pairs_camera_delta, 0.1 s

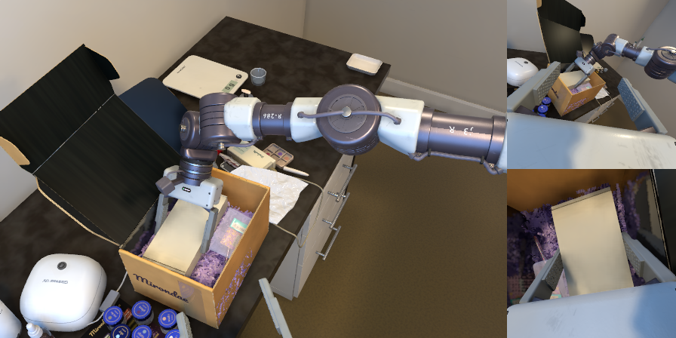R -145 141 927, -22 94 27, -93 -29 25, 93. L -36 179 593, -31 -67 68, 93 -38 5, 104. Camera 890, 0 -66 -75

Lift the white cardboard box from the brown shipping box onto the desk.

R: position x=+1 y=+0 z=+0 rotation rx=+0.0 ry=+0.0 rz=+0.1 grip=-4 | L: position x=+0 y=+0 z=+0 rotation rx=+0.0 ry=-0.1 rz=+0.1
